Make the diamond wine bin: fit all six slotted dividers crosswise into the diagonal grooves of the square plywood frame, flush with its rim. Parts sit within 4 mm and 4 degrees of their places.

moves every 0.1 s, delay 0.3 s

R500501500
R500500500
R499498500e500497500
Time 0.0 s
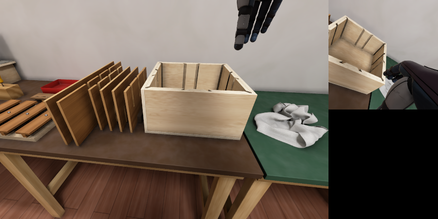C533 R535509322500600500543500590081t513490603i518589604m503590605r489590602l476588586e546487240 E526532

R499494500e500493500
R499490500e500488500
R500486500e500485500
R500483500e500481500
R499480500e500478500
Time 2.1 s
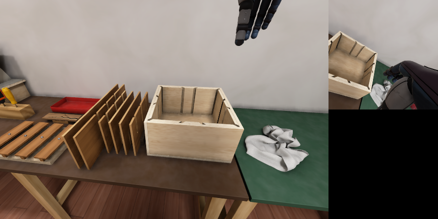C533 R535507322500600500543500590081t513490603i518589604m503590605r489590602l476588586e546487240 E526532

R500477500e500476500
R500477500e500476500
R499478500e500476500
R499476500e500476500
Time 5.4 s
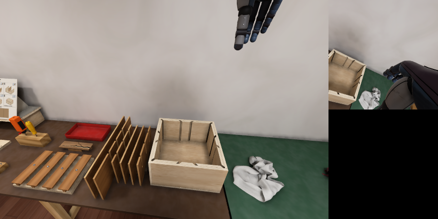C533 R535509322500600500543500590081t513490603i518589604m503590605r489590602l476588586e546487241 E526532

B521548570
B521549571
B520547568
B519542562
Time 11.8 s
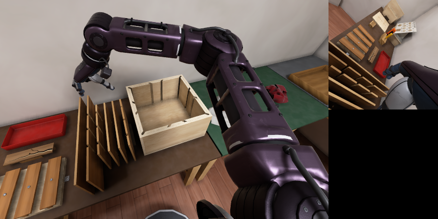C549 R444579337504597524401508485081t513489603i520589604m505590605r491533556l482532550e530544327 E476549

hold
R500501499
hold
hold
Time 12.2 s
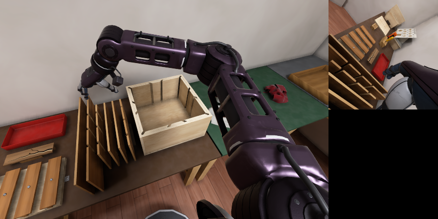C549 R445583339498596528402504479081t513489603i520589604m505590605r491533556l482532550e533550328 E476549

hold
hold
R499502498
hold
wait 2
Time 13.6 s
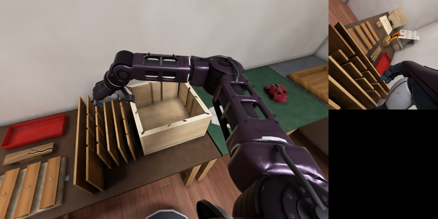C549 R448600341492593536404502474053t513506605i520570605m505573605r491533556l482532550e538558328 E476549

R506545504505497503500t500503500m500496500e506521493
R503532502503498502500i500498500
R501518500t501511498i500495499m500494498r500501498l500501498
Rt500504499i500498499m500498499r500501499l501500500
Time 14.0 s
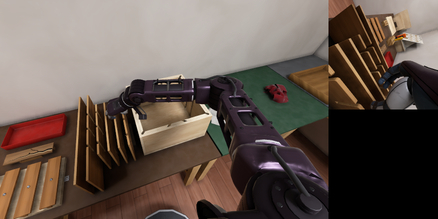C549 R451622344485589543406500467032t513516605i520561605m505562605r491533556l482532550e543572325 E476549

Rt499500500i500501500m500501500
Rt499496501m500502501r500500501l500500501
hold
hold
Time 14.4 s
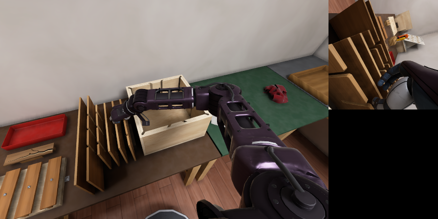C549 R452629345483588545406499466022t513522604i520557605m505558604r491534555l482533550e544576324 E476549

R500511503t500506500i500495500m500495500
R501522505501500500500
R500529506t500506500i500495500m500495500
R499528505501500500500t500505500i500495500m500495500
R498525504501500500500t500504500i500495500m500495500
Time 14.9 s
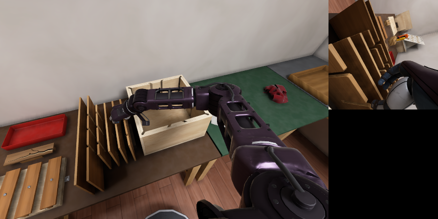C549 R452629345483588545406499466026t512520605i520559605m505559605r491534556l482533550e544577324 E476549

R499522503t500505500i500495500m500495500
R499514501502500500500t500505500i500495500m500495500
Rt500505500i500495500m500495500
R500501499502500501500t500500499i500494500m500499500
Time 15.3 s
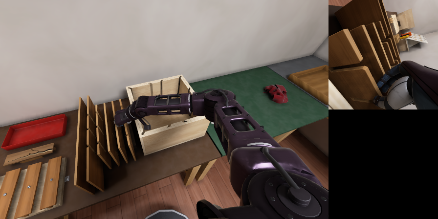C549 R452640348483587546406500466012t512527605i520552605m505552605r491534556l482533550e542582322 E476549

R500501500502500501500t501509497i499496498m500497498
R500501500502500501500t503523490i498491495m499491494r500500498l501500498
R500501499502500500500t505535481i497486492m499485491
Rt505536479i496483491m499483490r500500497
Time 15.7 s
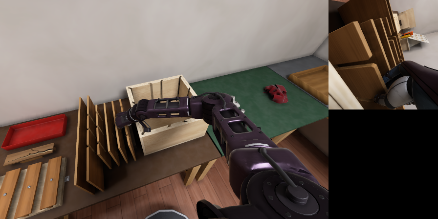C549 R452643348483586547406500466006t512529605i520548606m505548606r491534556l482533550e541584322 E476549

Rt505534480l501500498
Rr500500498
Rm500484491r500500498l500500498
Rr500500498l500500498
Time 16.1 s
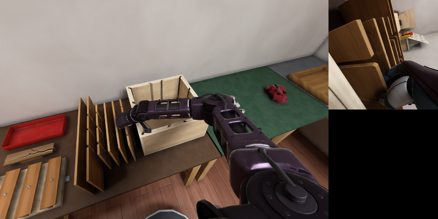C549 R452643348482585549406500466003t513532604i522547605m504547604r492534554l482533548e542584321 E476549

Rl501499499
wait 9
R499489499501500501500
R499476499501501501500
R499461499502502501500
R500452499502502501500
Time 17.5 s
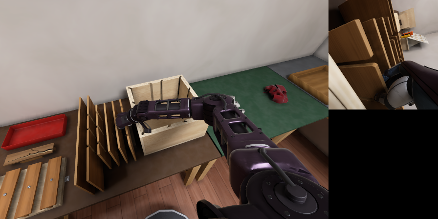C549 R452643348482585549406500466003t513531604i523547605m504547604r492534551l483532546e542584321 E476549

R500444499502502502500
R500442499502502502500e509472508
R499440498502502502500e505470508
R500440499502503502500e506472506
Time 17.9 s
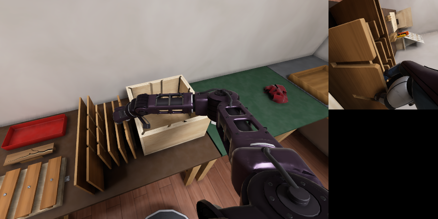C549 R452633348482584551405500468003t513531604i523546604m504547605r492534551l483532546e545580322 E476549

R502440500503504502500e505470505
R508444501503505502500
R522454506502509502500
R537469511501514501500
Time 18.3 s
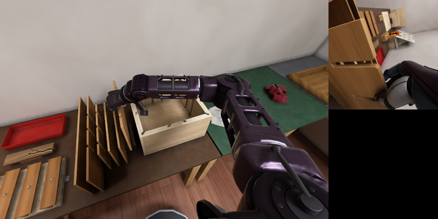C549 R452607348481582554404497471003t513531604i523546604m504547605r492534551l483532546e547569325 E476549

R550485516501518500500
R554497517501519500500
R555503518500519500500
R555505518500519500500
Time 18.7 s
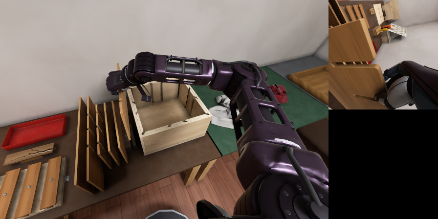C549 R460589351486580558402496483003t513531604i523546604m504547605r492534551l483532546e555560325 E476549

R554505518500519500500
R555506518500519500500
R555506518500519499500
R554505518500519499500
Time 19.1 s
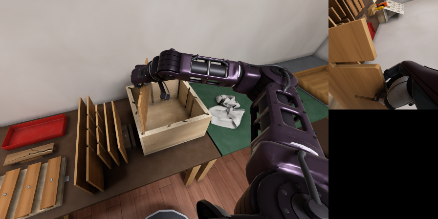C549 R482588358501580560400495508003t513531604i523546604m504547605r492534551l483532546e569560320 E476549

R547504516500517499500
R540503514501514500500
R531503510501511500500e513496489
R522502507500508500500e508496493
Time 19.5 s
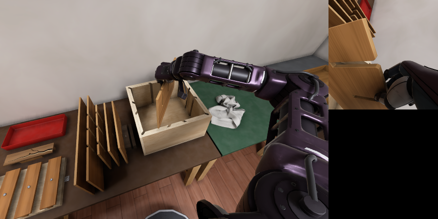C549 R504590366516580557406495533003t513531604i523546604m504547605r492534551l483532546e581560312 E476549

R511501503e505496496
R503500500500502499500
R499500499
hold
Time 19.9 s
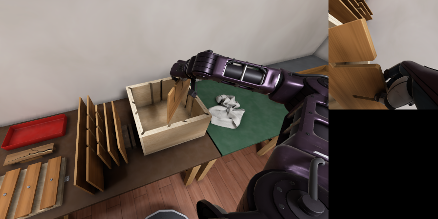C549 R517591371525580554412495548003t513531604i523546604m504547605r492534551l483532546e587559308 E476549

hold
R498504499502499498500
R497508500503498497500
R496511499504498497500
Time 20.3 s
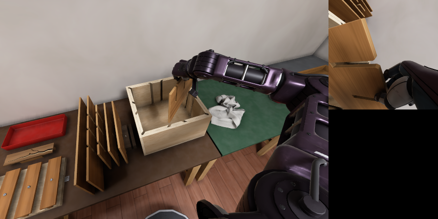C549 R519592371527580554413496549003t513531604i523546604m504547605r492534551l483532546e587559307 E476549

R497511498503499497500
R499511497502499498500
R500511496
R498507494
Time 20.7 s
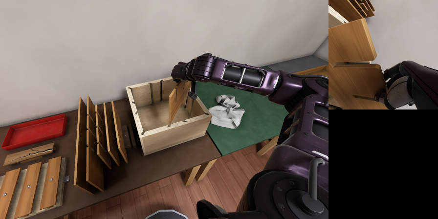C549 R518594372528578557412497548003t513531604i523546604m504547605r492534551l483532546e587560308 E476549

R496504493
R495502495
R497503499499500501500
R499505502498500501500
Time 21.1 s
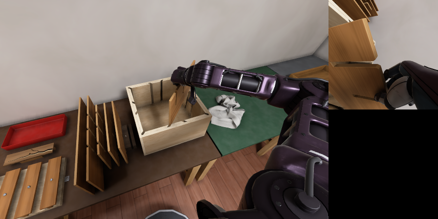C549 R518598371529576558412497547003t513531604i523546604m504547605r492534551l483532546e587561307 E476549

R501506504497500502500
R501504503
R500501501499500501500
hold
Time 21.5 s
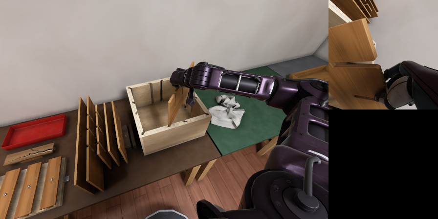C549 R517599370528577557412497547003t513531604i523546604m504547605r492534551l483532546e587562308 E476549

hold
hold
R500504500499500500500
R501511502498500501500
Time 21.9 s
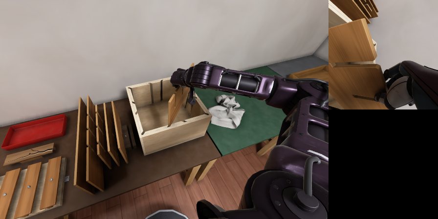C549 R517600371527579555412497547003t513531604i523546604m504547605r492534551l483532546e587562308 E476549

R502522502497500501500
R501530501
R500536499
R499538498
R499539499
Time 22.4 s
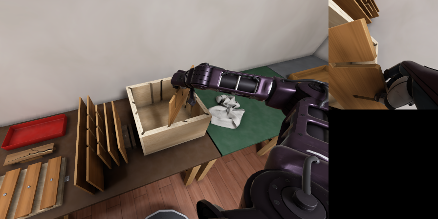C549 R518603372526580554412497547003t513531604i523546604m504547605r492534551l483532546e587563308 E476549

R499539499
R499539499
R499538499
R499537499
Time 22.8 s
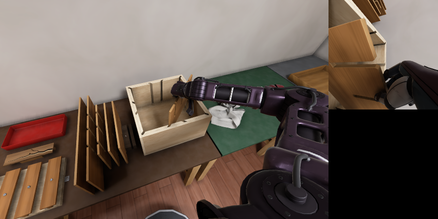C549 R518619372526581553412497547003t513531604i523546604m504547605r492534551l483532546e585568308 E476549

R499533498
R499527498
R499519499
R499511499
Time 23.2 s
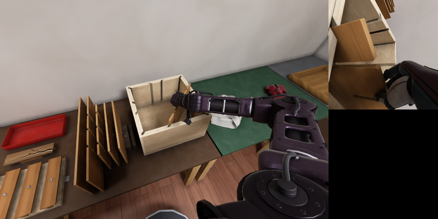C549 R518634372526581553412498547003t513531604i523546604m504547605r492534551l483532546e582575308 E476549

R499505499
hold
hold
R500501499499500501500t502519493i496492497m500491496l499500500
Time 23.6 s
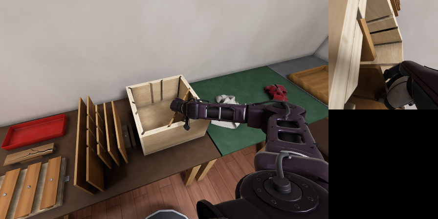C549 R518642372526581553412497547003t513531604i523546604m504547605r492534551l483532546e580579307 E476549

Rt501500500i500499500m500499500l500500501
R500501500499500501500t500498500i501502500m500502500l501500500
R500501500499500500500t500496500i501504500m500504500l501500500
R500501500498500501500t500490500i500511500m500511500r500500501l500500501
